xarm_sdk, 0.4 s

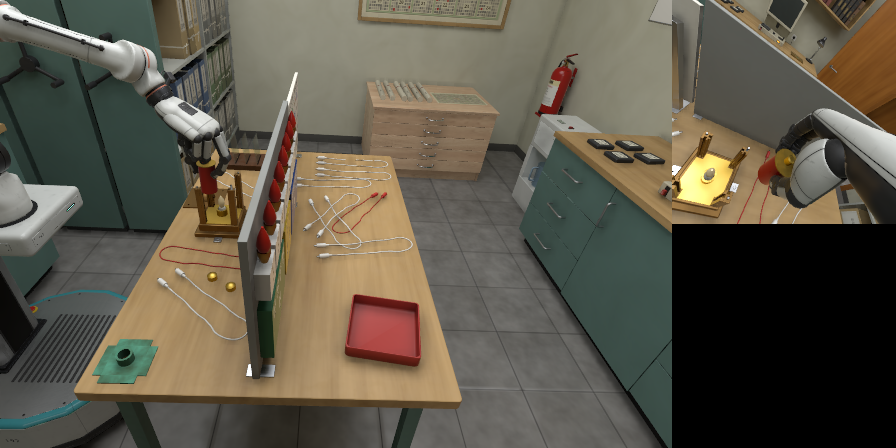R 694 -43 261, 0 -2 -100, 98 -21 0, 36, tips 21 39 176, 33 96 178, 9 96 177, -15 61 80, -31 60 73. Base. Camera 993 -990 753, 5 82 -57, 100 -2 6
arm.set_servo_cartesian([693.8, -43.4, 260.5, 179.7, 0.9, 77.7])
arm.set_gripper_position(221)
arm.move_thumb(21.4, 39.1, 176.0)
arm.move_index(33.5, 96.2, 178.0)
arm.move_middle(8.6, 95.7, 177.2)
arm.move_ring(-14.8, 61.1, 79.5)
arm.move_little(-31.4, 59.5, 72.6)
base.move(0.0, 0.0, 0.0)

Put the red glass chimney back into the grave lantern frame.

arm.set_servo_cartesian([692.3, 38.5, 268.0, 180.0, 0.7, 77.9])
arm.set_gripper_position(130)
arm.move_thumb(22.3, 48.4, 173.7)
arm.move_index(32.6, 90.1, 176.7)
arm.move_middle(8.6, 91.8, 176.1)
arm.move_ring(-15.1, 61.6, 79.1)
arm.move_little(-30.7, 59.4, 72.7)
base.move(0.1, 0.1, 0.0)
